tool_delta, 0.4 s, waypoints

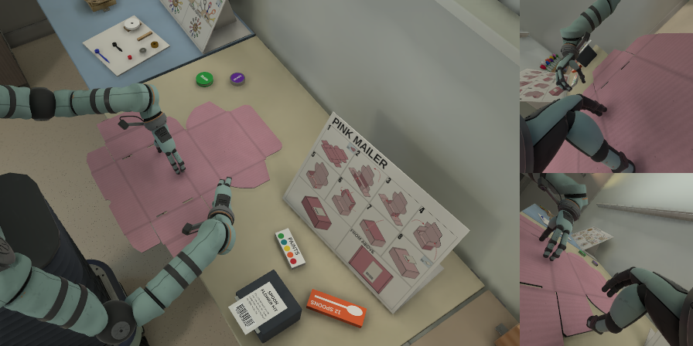R -97 1159 701, -3 86 51, 19 -50 84, 44, tips 13 11 104, 18 67 105, 3 68 105. L -259 1188 839, 1 100 -2, -65 2 76, 81, tips 13 10 103, 18 -87 105, 3 -90 105. Base. Camera 1207, 0 83 56, 100 0 0

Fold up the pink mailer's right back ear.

R499493493480508475501t500499500i500500500m500500500 L501501519500500500500t500500501i500499500m500499500 B500500500
